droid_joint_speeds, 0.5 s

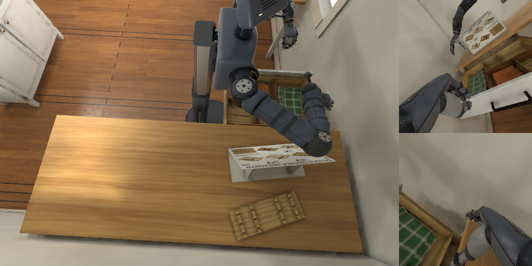R joints 104 45 -117 126 37 -66 95, 522 -136 297, 17 1 -99, 98 8 17, 96, tips 15 -12 123, 21 105 124, 4 106 126, -12 107 122, -28 104 102. L joints 83 83 -112 97 157 -52 -103, 423 324 223, 9 -37 -92, -23 90 -38, 4, tips 15 -38 124, 21 -56 126, 4 -56 125, -13 -57 122, -27 -59 109. Torso joints 742. Base. Camera -101 -630 1202, -1 30 -95, 100 6 1

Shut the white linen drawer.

[0.00, 0.00, 0.00, 0.00, 0.00, 0.00, 0.00, 0.00, 0.000, 0.000, 0.000, 0.000, 0.000, 0.000, 0.000, 0.000, 0.000, 0.000, 0.000, 0.000, 0.000, 0.000, 0.000, -0.36, 0.02, 0.12, -0.04, 0.26, -0.10, -0.42, 0.96, 0.000, 0.000, 0.000, 0.000, 0.000, 0.000, 0.000, 0.000, 0.000, 0.000, 0.000, 0.000, 0.000, 0.000, 0.000, 0.000, 0.000, 0.000, 0.000]
